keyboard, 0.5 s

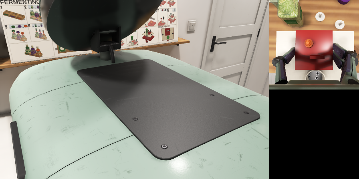R -173 523 936, -19 92 33, 86 0 52, 105. Base. Camera 632, 1 44 90, 100 -3 0

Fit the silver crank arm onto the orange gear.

> z15
